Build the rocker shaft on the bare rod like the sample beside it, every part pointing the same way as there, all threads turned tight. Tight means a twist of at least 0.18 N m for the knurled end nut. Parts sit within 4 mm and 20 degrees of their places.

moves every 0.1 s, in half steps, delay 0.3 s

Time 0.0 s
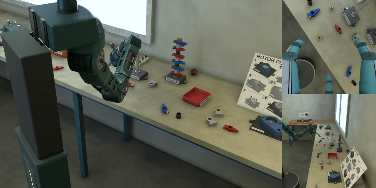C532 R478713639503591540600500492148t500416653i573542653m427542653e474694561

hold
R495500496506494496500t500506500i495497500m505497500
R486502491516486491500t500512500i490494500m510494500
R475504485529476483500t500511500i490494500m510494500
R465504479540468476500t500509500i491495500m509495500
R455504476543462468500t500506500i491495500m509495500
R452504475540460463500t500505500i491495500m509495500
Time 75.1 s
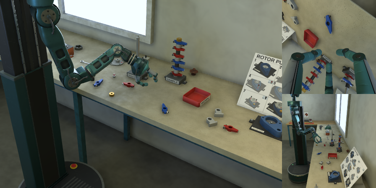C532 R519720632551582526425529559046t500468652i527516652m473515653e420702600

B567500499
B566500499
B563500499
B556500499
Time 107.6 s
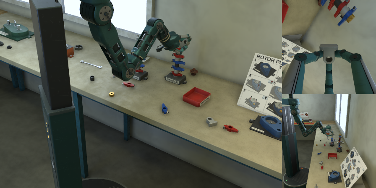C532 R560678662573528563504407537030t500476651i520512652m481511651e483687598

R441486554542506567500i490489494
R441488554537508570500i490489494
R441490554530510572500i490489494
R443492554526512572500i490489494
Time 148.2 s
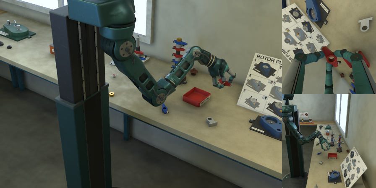C532 R607704611550582529418534545030t500478650i522513651m481511651e520699568

R476424564515514512500i485495494m511499496
R482440551511510510500i485495494m512500496
R488458534508506507500i485495494m511500496
R494478517i485495494m511500496
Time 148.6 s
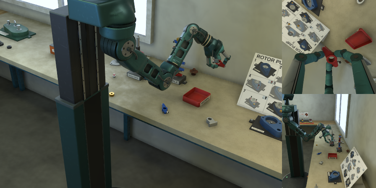C532 R601685626546582534421521558030t500478650i522513651m481511651e526686582

Ri485495494m512500496
Ri485495493m512500496
Ri485495493m512500496
Rt500501499i486496494m512500496 B499500500
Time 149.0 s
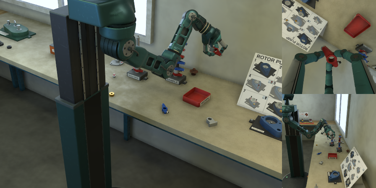C532 R598676635544582537423513563030t500478651i522513651m481511651e528678590

Ri486496494m512500496 B492500500
Ri486496494m512500496 B479500499
R495498502i485496494m512501496 B464500498
Ri485496494m512500496 B452500497
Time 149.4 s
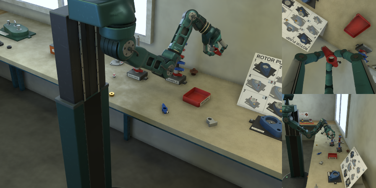C532 R598676635544582537423513563030t500478650i522513651m481511651e528678590

Ri485496494m512500496 B444500496
Ri485496494m512500496 B440500496
Ri485496494m512500496 B441500496
Ri485496494m512500496 B446500496
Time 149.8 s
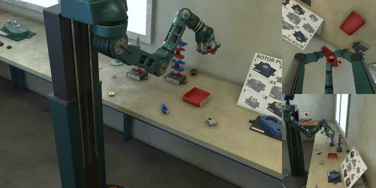C532 R588676641544582537423512563030t500477650i522513651m481511651e517678597

Ri485496494m512500496 B456500497
Ri485496494m512500496 B468500498
Rt501500500i485496494m512500496 B484500499
Ri485496494m512500496 B495500503
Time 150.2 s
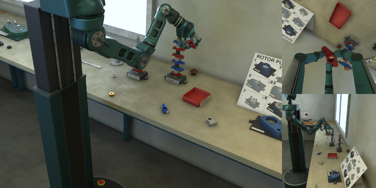C532 R567676654545582536424513564030t500477650i522513651m481511651e497678610

Ri485496494m511500496 B501500514
Ri485496494m511500496 B501500530
R497500503i485496494m511500496 B501500545
R491498508i484496493m511500496 B500500557
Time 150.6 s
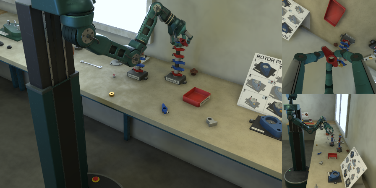C532 R560676659545582536425513564031t500477650i522513651m481511651e490678615

Ri484496493m511500496 B500500566
R497500501i485497494m511500496 B499500572
Ri485497494m511500496 B500500575
Ri485497494m511500496 B500500575
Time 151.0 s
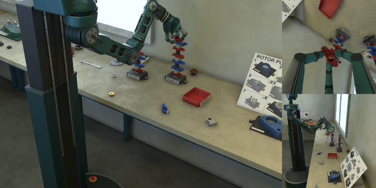C532 R550676673540582541417513555031t500477650i522513651m481511650e485678622

Ri485497494m511500496 B500500573
Ri485497494m511500496 B500500567
Ri485497494m511500496 B500500559
R501498498i485497494m511500496 B500500548
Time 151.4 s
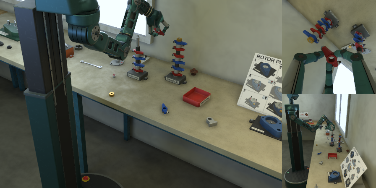C532 R526676698530582549408513536031t500477650i522513651m481511650e473678634

R503498497i485497494m511500496 B500500535
Rt501500500i485497494m511500496 B500500520
Rt501500500i485497494m511500496
R503500497t501500500i485497494m511500496
